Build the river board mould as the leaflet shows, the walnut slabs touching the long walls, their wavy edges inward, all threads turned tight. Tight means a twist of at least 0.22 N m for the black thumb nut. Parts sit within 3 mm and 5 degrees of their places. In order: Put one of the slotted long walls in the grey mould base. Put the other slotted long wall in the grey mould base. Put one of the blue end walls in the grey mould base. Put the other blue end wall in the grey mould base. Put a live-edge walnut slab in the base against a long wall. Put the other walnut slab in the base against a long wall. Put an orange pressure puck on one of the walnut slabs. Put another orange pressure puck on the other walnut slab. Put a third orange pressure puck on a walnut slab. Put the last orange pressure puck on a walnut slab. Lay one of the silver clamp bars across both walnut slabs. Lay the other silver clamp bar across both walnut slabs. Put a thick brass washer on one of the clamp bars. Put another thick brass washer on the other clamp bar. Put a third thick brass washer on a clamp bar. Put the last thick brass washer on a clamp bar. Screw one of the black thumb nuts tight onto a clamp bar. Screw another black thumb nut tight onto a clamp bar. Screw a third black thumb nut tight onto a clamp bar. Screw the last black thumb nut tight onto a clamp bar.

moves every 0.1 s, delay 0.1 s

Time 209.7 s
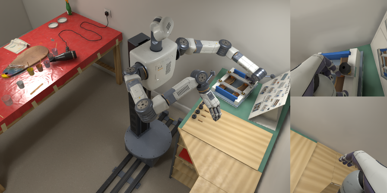C548 R588769474500600500568500427096t515488623i521606624m504606625r487607622l472604602e501746455 L701838597502600500490501400024t515482624i515430625m507457574r490460566l479461560e642780631

L510500516500494500500i501497500
L519499516499493500500
L521500510499494500500
L514501504
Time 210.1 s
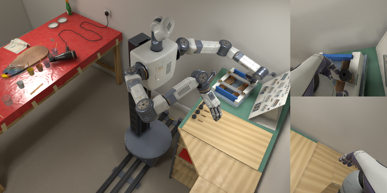C548 R588769474500600500568500427096t515488623i521606624m504606625r487607622l472604602e501746455 L705839602500600500499500400027t515482624i515424625m507457574r490460566l479461560e642780630

hold
hold
hold
hold
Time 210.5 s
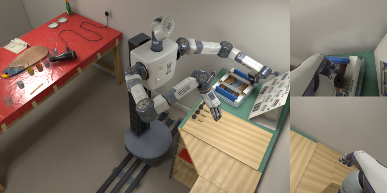C548 R589769474500600500568500427096t515488623i521606624m504606625r487607622l472604602e501746456 L708839603500600500501500400027t515482624i515424625m507457574r490460566l479461560e643780627

Lt500496500i500503500
Lt500495500i500505500
Lt500495500
Lt500496500i500505500
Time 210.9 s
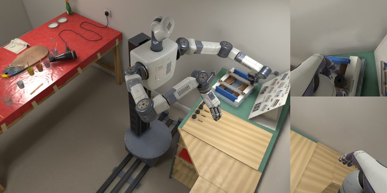C548 R589769474500600500568500427096t515488623i521606624m504606625r487607622l472604602e501746456 L708839603500600500501500400023t515480624i515427625m507457574r490460566l479461560e643780627

Lt500496500i500505500
Li500505500
Lt500496500i500499500
Lt501488497i502513496r500500499l500500499
Lt503472490i505529489m500500497r500500497l500500498
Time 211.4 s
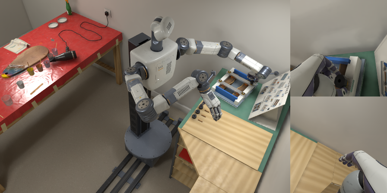C548 R589769474500600500568500427096t515488623i521606624m504606625r487607622l472604602e501746456 L708839603500600500501500400016t515475624i515430626m507457574r490460566l479461560e643780627

Lt505459481i508542479l501500497
L500499500500501500500t505459480i507542478m500500497r500500497
L501500500500513500500m500500497r500500497l501499497
L500499500500527500500m500500497r500500497
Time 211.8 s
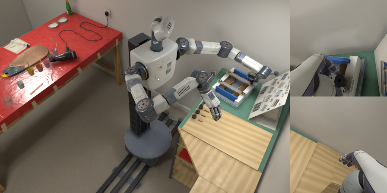C548 R589769474500600500568500427096t515488623i521606624m504606625r487607622l472604602e501746455 L708839603500600500499500400013t515472624i515432625m507456570r490460562l479461556e643780627

L499499501500536500500m500500497r500500497l500500498
L500500501500539500500m500500497r500500497l500500498
L500499500500539500500e489487537
L500499500500540500500m500500497r500499498l500499498
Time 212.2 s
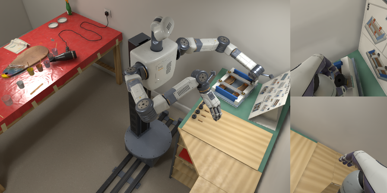C548 R588769474500600500568500427096t515488623i521606624m504606625r487607622l472604602e500746455 L708839603500600500451500413012t518472624i515432625m507456566r490460559l479460553e640778639

L501499500500539500500
L501499500500539500500t500461481i509543478m500499498
L501499499499540500500t498461481r499499499l500499499
L501499499499540500500
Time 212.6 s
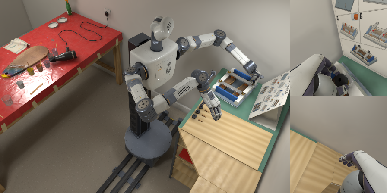C548 R588769474500600500568500427096t515488623i521606624m504606625r487607622l472604602e501746456 L708839603500600501412500452013t522471624i515432625m507456564r490459557l479460552e635773653

L501499498499532499500
L500499498499521499500t495461480m500499499r500499499
L500500499500500500500
Lt493461481i509543477r500498499
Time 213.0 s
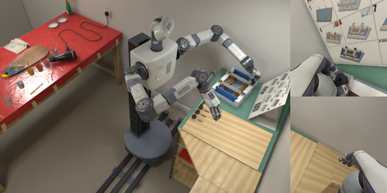C548 R589769474500600500568500427096t515488623i521606624m504606625r487607622l472604602e501746456 L708839604500600501401500488013t524471623i515432625m507455563r490458556l478459551e630769661

hold
hold
Lt493462481i508544476
Lt495463483i508543478
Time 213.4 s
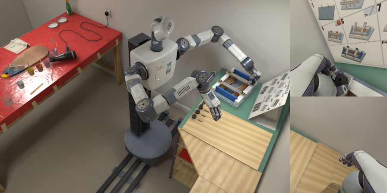C548 R588769474500600500568500427096t515488623i521606624m504606625r487607622l472604602e501746456 L708839603500600501402500481013t522471623i515432625m507454563r490457556l478459551e631770660

Lt495481494i504522493
Lt500501500i500499500
L500499499t500502500i500497500
Lt500503500i500496500
Lt497510500i500492500m500501503r500502502l500501502
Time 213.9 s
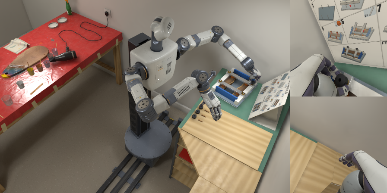C548 R588769474500600500568500427096t515488623i521606624m504606625r487607622l472604602e501746456 L708839603500600501402500481017t522474624i514429625m507454563r490457556l478459551e631770660

Lt495510500i500491500m500502507r500501503l500501503
Lt495507500i501497500m500502507r500502506l501503504
Lt496502500m499501507r500501504l501501505
Li501503500m499500505
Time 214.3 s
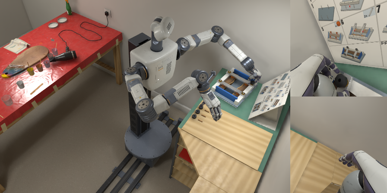C548 R588769474500600500568500427096t515488623i521606624m504606625r487607622l472604602e501746456 L708839603500600501402500481029t517483624i515422625m507457570r490459561l479461555e631770660

Li500502500r500500502l500499503
L500499500r500500502l500500502
L500498500m500500501r500500502
L500492500r500500502
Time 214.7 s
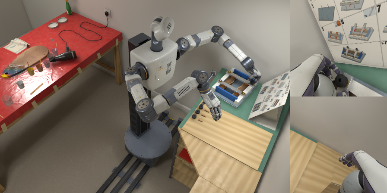C548 R589769474500600500568500427096t515488623i521606624m504606625r487607622l472604602e501746456 L708839603500600501402500481028t516483624i515424625m506457574r490459563l478461559e631769660

L499483500r500500502l501500501
L494471497500503500500
L487460492500507500500r500501501
L473460485500513500500
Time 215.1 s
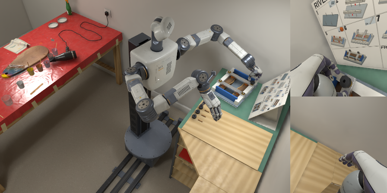C548 R589769474500600500568500427096t515488623i521606624m504606625r487607622l472604602e501746456 L706830602500600501401500484028t516483624i515424625m506457574r490459565l479461560e630768662

L459470477500519500500
L449488471500524501500
L446502468500526501500
L443511467500527501500
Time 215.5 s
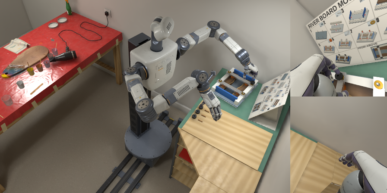C548 R588769474500600500568500427096t515488623i521606624m504606625r487607622l472604602e501746456 L689820592501600501401500512028t516483624i515424625m506457574r490460566l479461560e626764668

L443514467500527501500
L444514468499526501500
L445514468499526501500
L444514467500527501500
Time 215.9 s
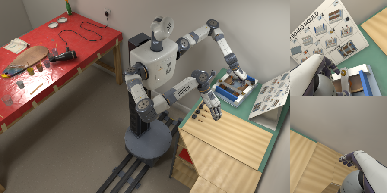C548 R588769474500600500568500427096t515488623i521606624m504606625r487607622l472604602e501746456 L666825579501600501412500548028t516483624i515424625m506457574r490460566l479461560e623762670

L444514467500527501500
L445513468499526501500
L445513468499526501500
L444513468500526501500
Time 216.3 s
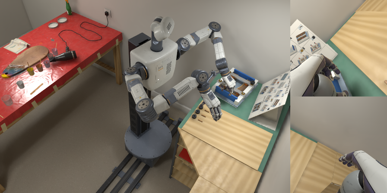C548 R589769474500600500568500427096t515488623i521606624m504606625r487607622l472604602e501746456 L643831565501600500436500577028t516483624i515424625m506457574r490460566l479461560e626765667

L445513468500526501500e517519474
L444513468500526501500e518520467
L446512468499526500500e517522464
L444513468499527500500e517524460
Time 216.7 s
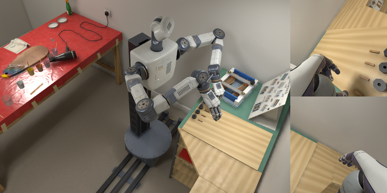C548 R589769474500600500568500427096t515488623i521606624m504606625r487607622l472604602e501746456 L620836552500600501469499595028t516483624i515424625m506457574r490460566l479461560e633773656

L445513468500526501500
L447513469500525501500
L451514472500523501500
L460514478499519500500
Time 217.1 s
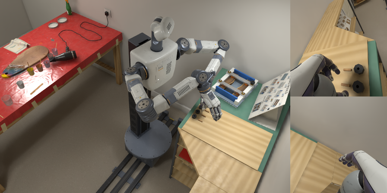C548 R589769474500600500568500427096t515488623i521606624m504606625r487607622l472604602e501746456 L597841539500600500506500600028t516483624i515424625m506457574r490460566l479461560e640784637

L473514484499513500500
L486510492500507500500
hold
hold
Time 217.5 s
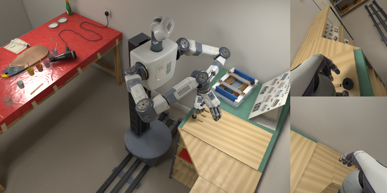C548 R588769474500600500568500427096t515488623i521606624m504606625r487607622l472604602e501746456 L587846533500600501523499597028t516483624i515424625m506457574r490460566l479461560e640791624

L500500500
hold
L500506499
L500515499499499501500
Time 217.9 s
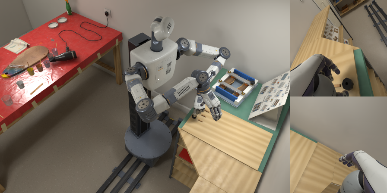C548 R588769474500600500568500427096t515488623i521606624m504606625r487607622l472604602e501746456 L587847533500600500523500597028t516483624i515424625m506457574r490460566l479461560e640791624

L500523499
L500525500
L500519500
hold
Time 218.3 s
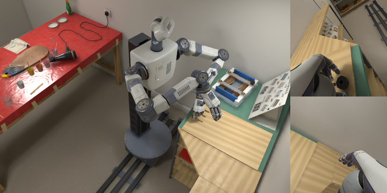C548 R589769474500600500568500427096t515488623i521606624m504606625r487607622l472604602e501746456 L587855532499600500522501598028t516483624i515424625m506457574r490460566l479461560e639795625

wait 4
L501500500
hold
hold
hold
Lt500496500i500504500
hold
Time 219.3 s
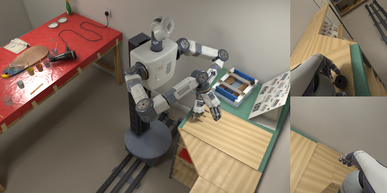C548 R588769474500600500568500427096t515488623i521606624m504606625r487607622l472604602e501746456 L588856532499600499522501598028t516483624i515424625m506457574r490460566l479461560e639796625

Lt500496500i500504500
Lt500497500i500504500
Lt499497500i499504500
Lt499497500i499504500
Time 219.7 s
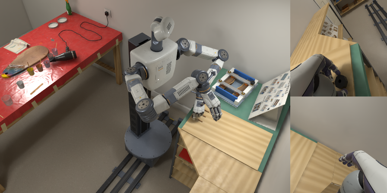C548 R588769474500600500568500427096t515488623i521606624m504606625r487607622l472604602e501746456 L588856532499600499522501598021t516479624i515428625m506457574r490460566l479461560e639796625

Lt500497500i500504500
Lt500497500i500505500
Lt500496500i500503500
Lt500497500i500504499
Lt500493499i501508498m500500498r500499498l500500498
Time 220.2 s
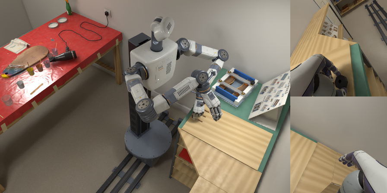C548 R588769474500600500568500427096t515488623i521606624m504606625r487607622l472604602e501746456 L588856532499600499522501598016t515476624i515432626m506457574r490460566l479461560e639796625

Lt501491498i502510497m500500497r500500497
L502494501m500500497r500500497l501500497e502493499
L505485502t501489498i501510498m500500497r500500497
L515476507m500500497r500500497l501499497
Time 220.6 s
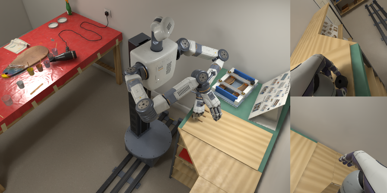C548 R589769474500600500568500427096t515488623i521606624m504606625r487607622l472604602e501746456 L588856533499600500522501598015t515475624i516434625m506457571r490460563l479461558e639795625

L529471513m500500497r500500497
L543472520
L551477524m500500497r500499497l500500498
L556483526
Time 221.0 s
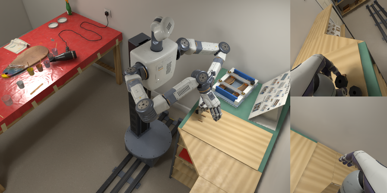C548 R588769474500600500568500427096t515488623i521606624m504606625r487607622l472604602e501746455 L599845538500600499522501598015t515475624i515433625m506457568r490460560l479460555e640784635

L559487527m500500497r500499498l500500498
L559489527
L558490527m500499498r499499498l500499499
L559489527
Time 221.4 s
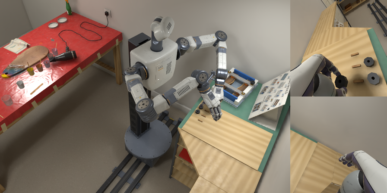C548 R588769474500600500568500427096t515488623i521606624m504606625r487607622l472604602e501746455 L623839549499600499522501598015t515475624i515433625m506457564r490459558l479460552e636773652

L560489527
L559490528m500499499r500498499l500499499
L558490528
L559490528
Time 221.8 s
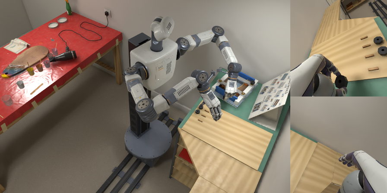C548 R588769474500600500568500427096t515488623i521606624m504606625r487607622l472604602e501746455 L647834560499600499522501598015t515475624i515433625m506455563r490458556l478459551e632769660

L559492527501501499500
L558496526
L554500524e508502488
L542507519500500500500
